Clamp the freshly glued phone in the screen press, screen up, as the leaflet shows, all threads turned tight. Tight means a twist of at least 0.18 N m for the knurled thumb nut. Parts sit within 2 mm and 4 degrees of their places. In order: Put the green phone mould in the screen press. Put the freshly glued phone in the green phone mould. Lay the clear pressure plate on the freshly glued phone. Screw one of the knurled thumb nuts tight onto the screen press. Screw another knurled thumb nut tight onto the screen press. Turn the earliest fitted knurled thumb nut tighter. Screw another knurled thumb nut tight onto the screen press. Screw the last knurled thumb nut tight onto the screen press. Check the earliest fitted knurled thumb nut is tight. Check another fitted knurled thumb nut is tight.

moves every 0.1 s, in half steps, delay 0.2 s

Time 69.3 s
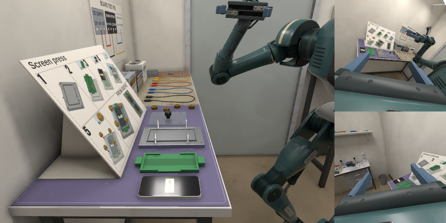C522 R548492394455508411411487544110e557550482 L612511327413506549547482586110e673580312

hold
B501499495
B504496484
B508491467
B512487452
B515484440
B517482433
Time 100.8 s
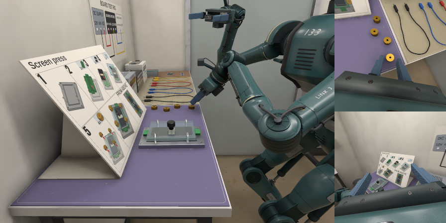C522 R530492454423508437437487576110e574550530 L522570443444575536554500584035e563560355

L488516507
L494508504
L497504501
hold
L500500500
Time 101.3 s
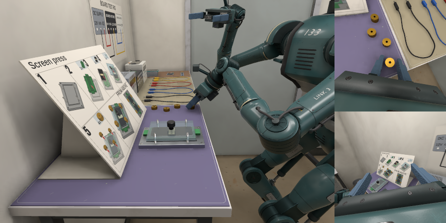C522 R530492454423508437437487576110e574550530 L519574445444574536554500584035e564561356

hold
hold
L500500500500500500484
hold
hold
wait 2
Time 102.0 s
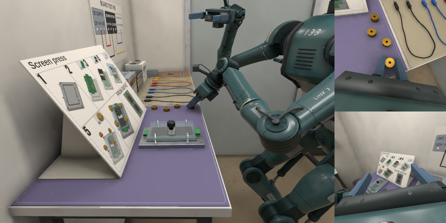C522 R530492454423508437437487576110e574550530 L519574445444574536554500584025e564561356

L500500500500500500494
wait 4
L503496499
L506490496
L509482482500496500500
L510474460500490500500
L504472431500482500500
L493474402500472500500
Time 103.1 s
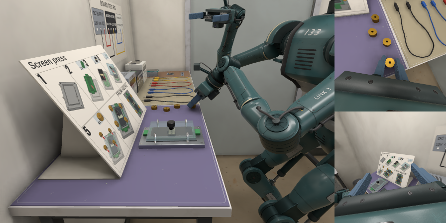C522 R530492454423508437437487576110e574550530 L521571443443574535552500585025e564560354

L488478381498464499500
L484480371498460499500
L484480371499460502500e525468419
L485480373499462502500e527460420
L489482397500470500500
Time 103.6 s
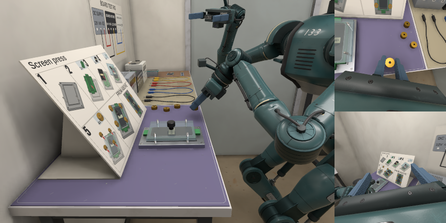C522 R530492454423508437437487576110e574550530 L518565414436575517526500597025e569556336

L492490432498480499500
L495496464498488499500
L497498483500492500500
L498498490
hold
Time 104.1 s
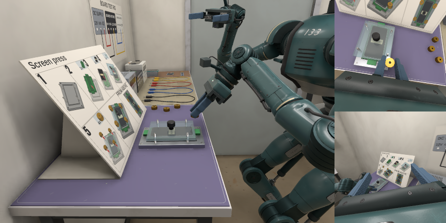C522 R530492454423508437437487576110e574550530 L516562394433574503505500600025e573552327

hold
L500500500
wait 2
L487500500
L476502500
L471502500
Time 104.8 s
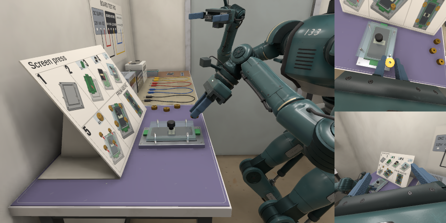C522 R530492454423508437437487576110e574550530 L515562393433574503504500600025e573552326

L473502501
L482502500
L491502500
L497506501
L499510502
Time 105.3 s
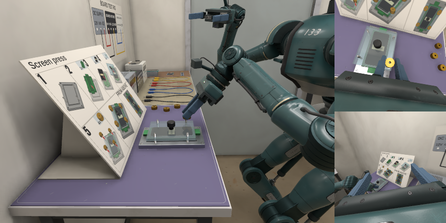C522 R530492454423508437437487576110e574550530 L509562393433574503504500600025e572551328

L500510500
L500508500
L500506500
hold
hold
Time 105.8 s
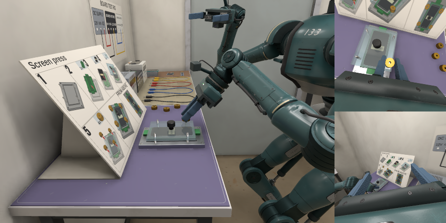C522 R530492454423508437437487576110e574550530 L509565394433574503504500600025e573552328

L500500500499500497513
L500500500499500493500
L500502500500500482500
L503504499501494470500
L504504500504470458500e454456531
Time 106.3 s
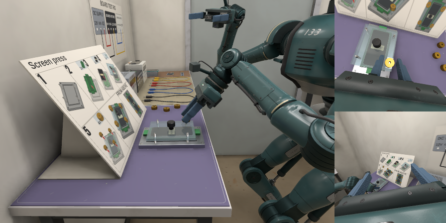C522 R530492454423508437437487576110e574550530 L509565394436577502504501600038e571552329

L506504501507442452500e442430539
L507500499511420450500e447420537
L507500499519410451500e459420529
L504498500524408458500e478428509
L504498502526406468500e491436496
